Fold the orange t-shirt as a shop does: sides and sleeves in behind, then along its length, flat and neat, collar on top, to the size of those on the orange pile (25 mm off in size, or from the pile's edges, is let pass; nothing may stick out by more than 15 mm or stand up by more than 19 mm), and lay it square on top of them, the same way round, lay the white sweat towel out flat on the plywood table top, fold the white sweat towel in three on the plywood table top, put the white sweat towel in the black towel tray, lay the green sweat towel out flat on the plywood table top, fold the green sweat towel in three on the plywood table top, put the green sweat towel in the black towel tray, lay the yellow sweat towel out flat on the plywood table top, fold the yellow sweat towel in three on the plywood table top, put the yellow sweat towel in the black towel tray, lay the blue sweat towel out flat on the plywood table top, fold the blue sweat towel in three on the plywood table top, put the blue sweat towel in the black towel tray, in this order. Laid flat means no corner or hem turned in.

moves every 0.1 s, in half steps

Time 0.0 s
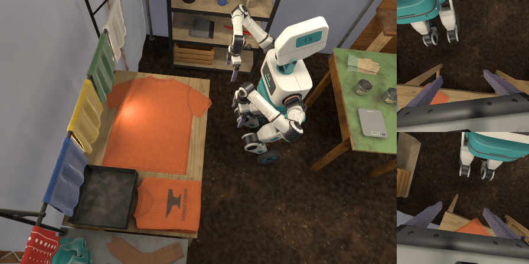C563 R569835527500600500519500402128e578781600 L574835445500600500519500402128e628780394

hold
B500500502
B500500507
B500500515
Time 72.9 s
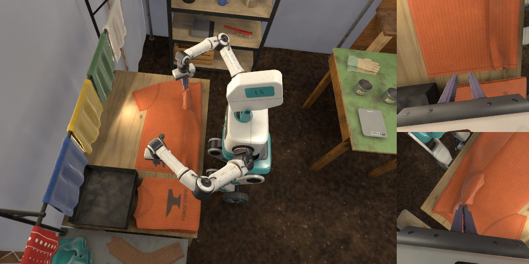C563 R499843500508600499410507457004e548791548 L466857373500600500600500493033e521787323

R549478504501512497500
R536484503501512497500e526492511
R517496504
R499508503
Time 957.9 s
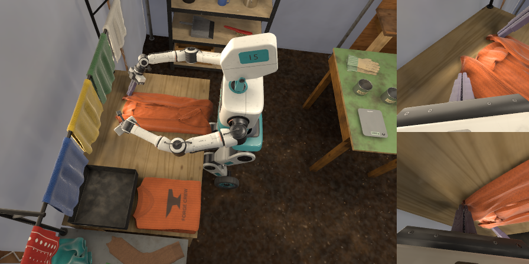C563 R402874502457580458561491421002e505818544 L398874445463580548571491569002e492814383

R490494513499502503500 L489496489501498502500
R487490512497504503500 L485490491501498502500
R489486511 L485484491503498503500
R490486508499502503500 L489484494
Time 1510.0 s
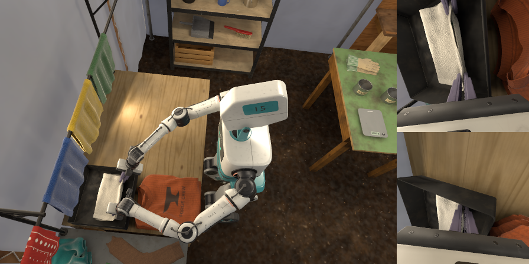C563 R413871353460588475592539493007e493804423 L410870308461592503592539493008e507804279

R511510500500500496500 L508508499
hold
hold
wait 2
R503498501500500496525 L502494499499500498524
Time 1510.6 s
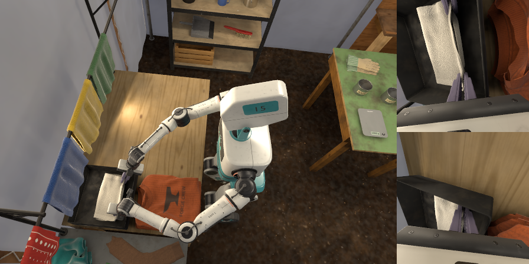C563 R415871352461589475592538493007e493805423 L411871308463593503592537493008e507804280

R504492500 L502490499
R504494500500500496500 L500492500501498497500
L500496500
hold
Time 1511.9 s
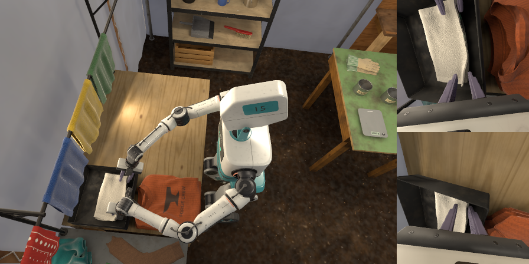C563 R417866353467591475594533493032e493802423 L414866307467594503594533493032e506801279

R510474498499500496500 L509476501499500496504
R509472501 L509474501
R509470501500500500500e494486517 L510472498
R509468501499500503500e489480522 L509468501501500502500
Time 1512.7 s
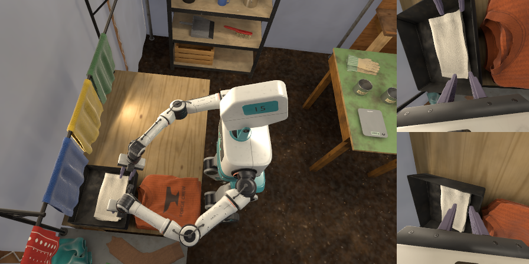C563 R421853353466590474594533492038e490796430 L418853308467594502594533493036e508796275

R510464503499500503503 L510464504501500502506
R512464504499498503500 L512464502501502504500
R512464504500498504500 L512464504502502506506
R513464506500500506500 L513466506503502507500
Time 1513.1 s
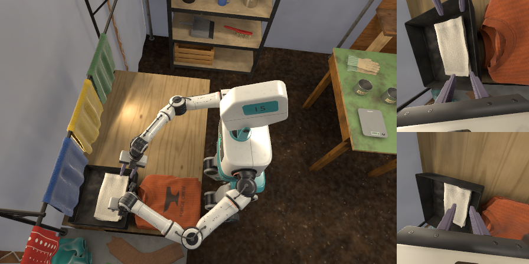C563 R423845353463589473593536493041e489794434 L420845309464593504593536492043e510794272

R514466507500500506503 L515466505505502507500
R514466507500500506500 L515466505505502507500
R514468507500500506500 L513466506504500505503
R516468507500500506500 L513468506504500505500
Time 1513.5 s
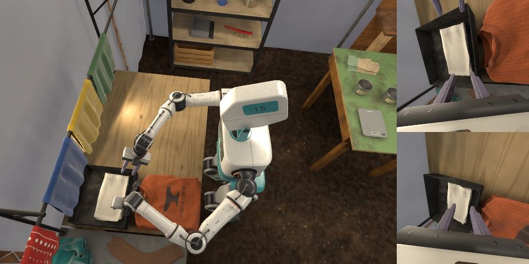C563 R427837355459587474591541493044e488791439 L423837310459591507591541492046e514792268

R515470509499500507503 L514470507502502506500
R515472511500500506500 L516472507502502506500
R515474511500500506500 L516474507504502505500e516490485
R515474509500498504500 L515476505504502505500e516486485
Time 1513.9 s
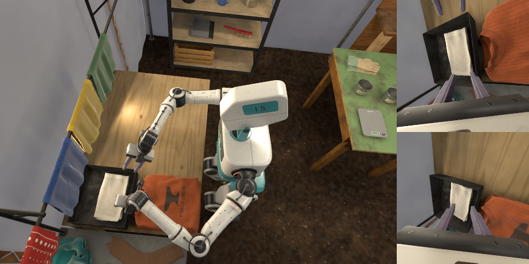C563 R430831357454585473589546493047e488789444 L426831311456589509589545492046e517790265

R513476510500498504500 L513476506502500506503e513490488
R513478510500500504500 L511478506502500506500
R512480508501500504503 L511480506503502503504
R511482506501500504500 L511482506503502503500
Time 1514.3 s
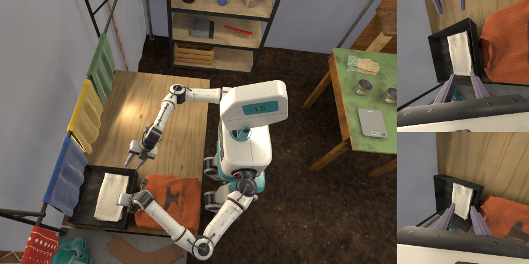C563 R432826359452583473587548493047e488787447 L429827312452587511587548493046e520789263

R509486507 L510484504
R507492506 L505492502501500502500
L501498502
hold
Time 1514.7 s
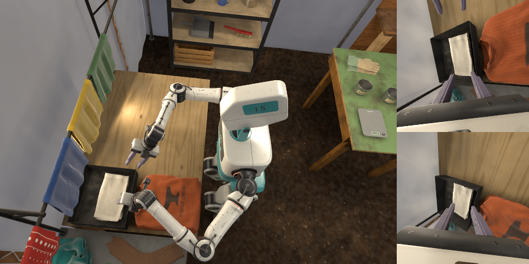C563 R434824360450583473587550493050e488786448 L430824313451586512586550493050e521788262

hold
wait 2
R498492512499498507500 L500492511502504506500
R497484525499498513500 L501484523504506511500
R498482533500498515500 L502480532507506512500
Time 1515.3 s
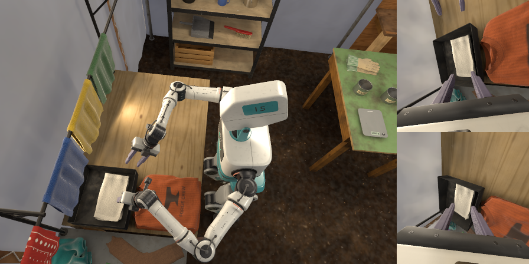C563 R434822363447580473584554494050e488787452 L430822316448584515584554492050e522789261

R499482535500498515500 L501480534508506514500
R498480538500498515500e508492546 L499480535507508517500
R499478539500496515500 L498478538507510517500
R498476542500496517500 L499476541509510516500
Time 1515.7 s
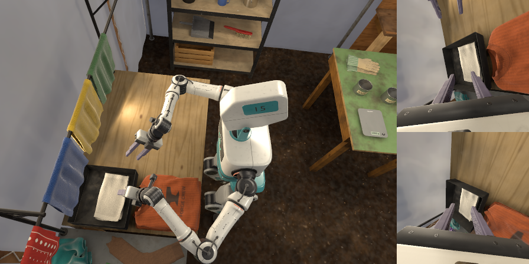C563 R433818371438573471577563495050e490786462 L430818323440577522577563490050e524790260

R496476545499496520500 L498476544509510518500
R497476546500496522500 L498474544510510520500
R496474549500496522500 L499472546510510520500
R497474551500496522500 L498474548508510520500
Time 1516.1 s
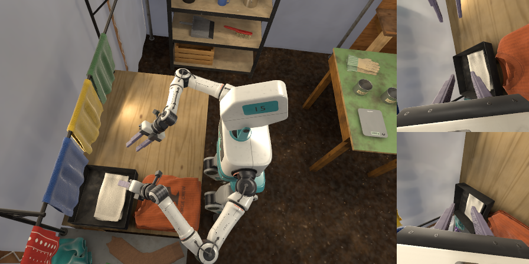C563 R433812381428562469566575497050e494787474 L430812333432566532566574490050e525791259

R496474553498496522503 L496474553509512522503
R495474556498496522500 L496472555512512523500
R495474558499496524500 L496472555512512523500
R495472558500496526500 L497472557512512523500
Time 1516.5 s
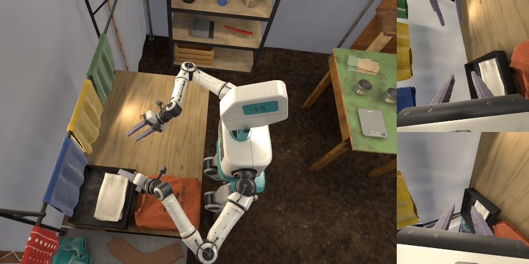C563 R432806393420549466552585498052e502789488 L429806345425550543552585490053e525794260

R496474560500496526500 L498472559512512523500
R494472561500496526500 L497472562512514525500
R492474561500496526500 L494472561512514525500
R493474563498496527500e566506557 L494472561512512525500
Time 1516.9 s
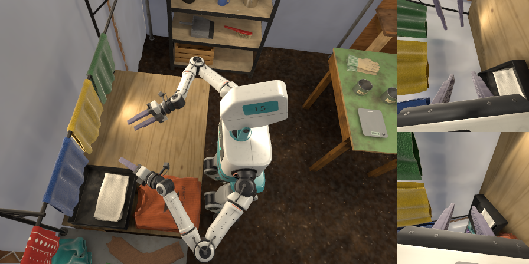C563 R431800406413532463534594499053e514792501 L428800358422532554535594494053e522800262

R494474565498496527500 L495472562510512526500
R494474565499496529500 L496474564509512529500e479534528
R492474566499498530500 L497476566509508529503
R493474568499500530500 L496476571505504528500
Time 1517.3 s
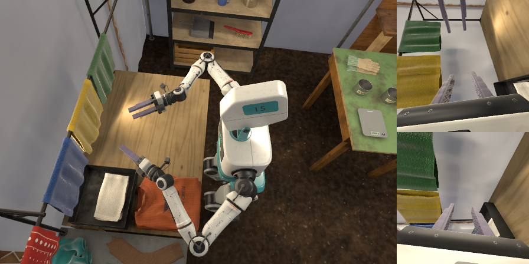C563 R429795421409512460514599499053e529794512 L427794372422512562514599499053e518808269

R494476571501502530503 L497476577503502529500
R493476574501504530500 L496476586502502532500e477608604
R493476574499504530500 L496476586502500532500e501654653
R492478572499504530500 L493480578502498532500e525652680
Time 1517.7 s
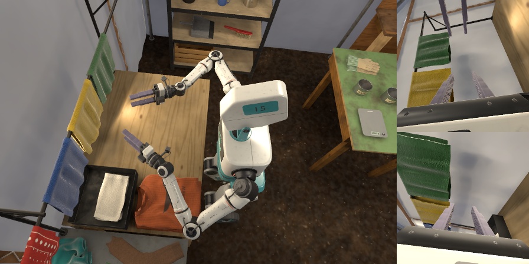C563 R428789436408492462491600499053e541796517 L427789390423493563492600501056e513830291

R494480569502504532500 L491482573501498530500e538612674
R494480565501504530500 L491482568503498529500e535568645
R493480563501502530500 L493482563503498529500e524534607
R492480555501502530500 L492482555500498528500e511512569
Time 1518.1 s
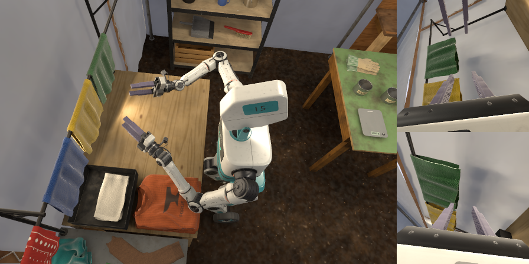C563 R426786451411472464470595501056e548799518 L425785405426476562471596502056e519846322

R492480549500502528500 L490482545500500528500e499498541
R491482542500502526500 L491484532502500527500
R489486537500502526500 L489486520502500525500
R487488531501502523500 L485484510501500523500
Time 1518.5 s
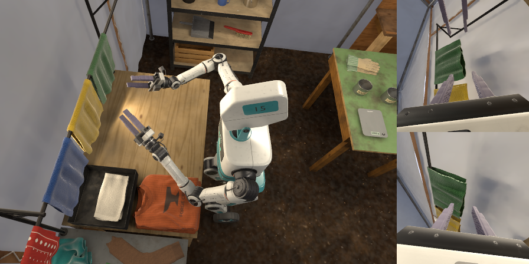C563 R424782461418455466451587502056e546802517 L422782413432461562452588502056e518845327

R484488526501502523500 L481486501500500522500
R482488525500500522500 L478488498502500521500
R480490521502500521500 L475490497501500519500e462462476
R480492519501500519500 L474490495501500519500
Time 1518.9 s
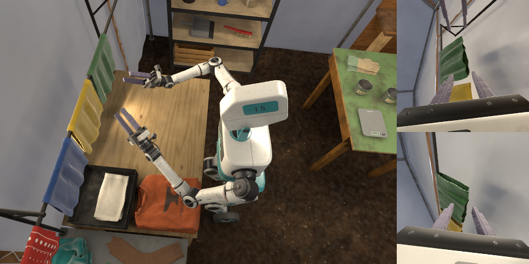C563 R420780466426442465438578502056e540808514 L418779413439450561438579503056e511838324

R480492515500500517500 L472490490500500517500
R480492515500502517500 L475492491500500515500e465452482
R483494511500502515500 L477492490500500515500e469454487
R490498506 L486494493e483474494
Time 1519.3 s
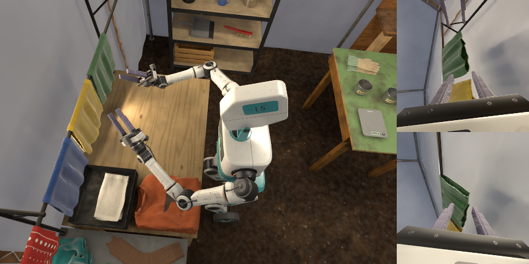C563 R416778469434433465428570503056e533812510 L412777411446442561429570503056e503828320

Le495492498
R500498500500500500500 L502498499500500500500
L500500500
hold
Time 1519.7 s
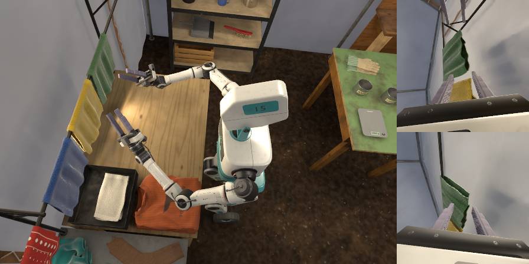C563 R416778470435433465428569503056e532812509 L411777410446442561428569503056e503827319

hold
hold
L501500502
hold
L503500501
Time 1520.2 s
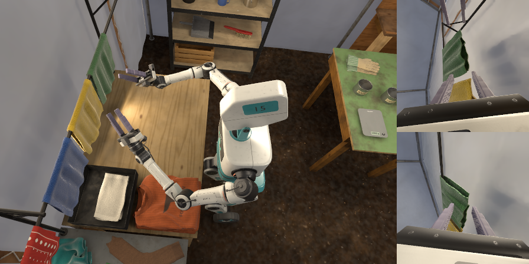C563 R415778470434433465428569503056e532812509 L411777410446442561428569503056e503827319

hold
L500500500
hold
L500498504
R498498501 L500494511
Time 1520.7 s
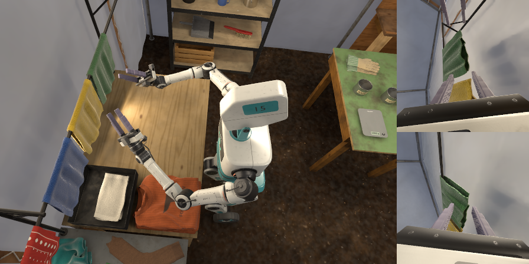C563 R415778470434433465428569503056e532812509 L412776411446442561428570503056e503827320

R496496501 L498490516
R496496500 L495488519e489484511
R493494499 L493488520e487480512
R491490499 L493486520
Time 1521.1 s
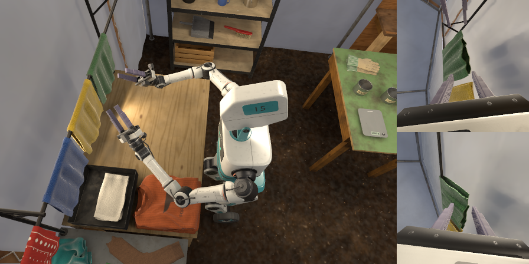C563 R414777470434433465428569503056e531812509 L411774415446441561428569504056e501824322

R489488500 L491484521
R487488501 L491482521
R487488499 L488484518
R487486499 L487482516
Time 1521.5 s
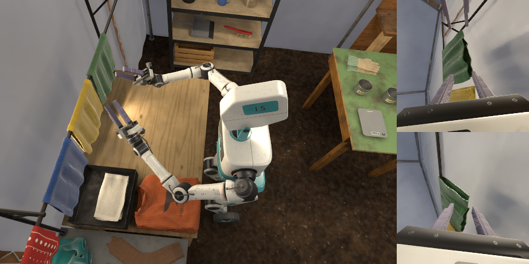C563 R412774469435433465428569503056e529811508 L409770419447442561428569503056e499820327

R484484498 L486480514
R481482497 L486478512
R481482497 L482480509
R483484496 L483486505
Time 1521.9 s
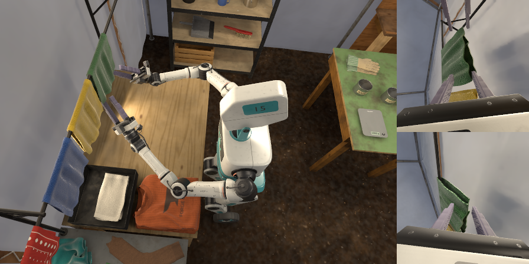C563 R408771469435433465428569503056e526811506 L405766422446442561428569503056e497815331

R485486495 L486492503
R487488499 L487498501
R491490499 L489500500
R496496500
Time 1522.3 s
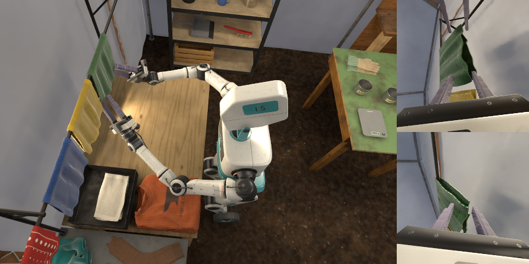C563 R405768468435433465428569503056e523810505 L402765422446442561428569503056e496812333

hold
hold
L500500500
hold
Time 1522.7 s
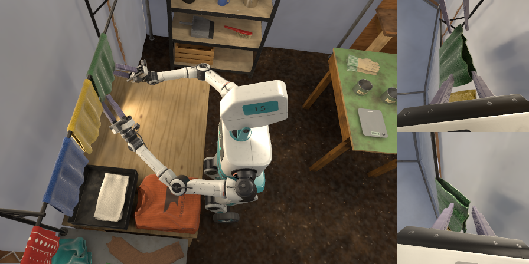C563 R405768468434433465428569503056e523810505 L402765422446442561428570503056e496812333

hold
hold
hold
hold
hold
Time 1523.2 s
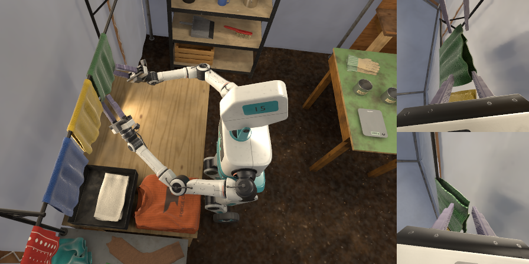C563 R405768468434433465428569503056e523810505 L402765422446442561428570503056e496812333

hold
R498500501501500497497 L500502500498500501497
L501502502
L501502502
